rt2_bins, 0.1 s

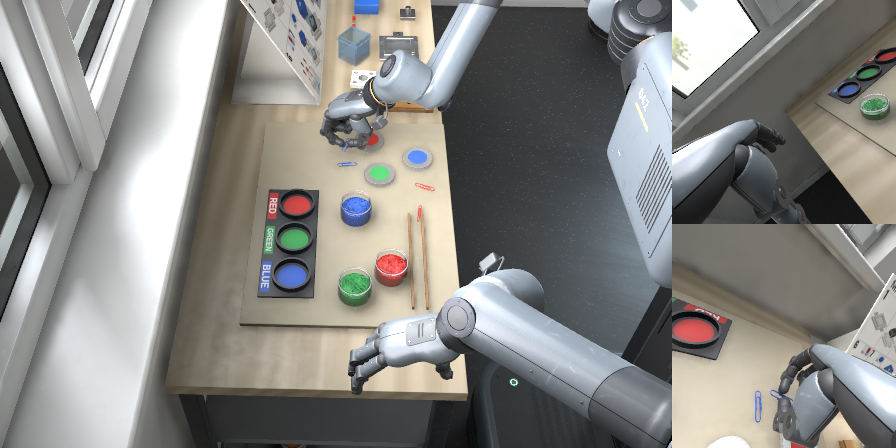R 536 -343 801, -1 0 -100, 88 -47 -1, 0, tips 17 33 108, 25 54 109, 6 44 69, -13 41 61. L 470 218 911, 1 0 -100, -100 9 -1, 96, tips 17 13 122, 29 -106 123, 6 -107 125, -18 -107 121. Camera 565 736 1818, -1 -65 -76, -100 1 0

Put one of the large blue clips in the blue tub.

0 126 147 132 128 128 151 254 128 128 128 128 128 128 128 128 127 128 129 127 128 128 128 128 128 128 0 128 128 128 128 128 128 128 128 128 128 128 128
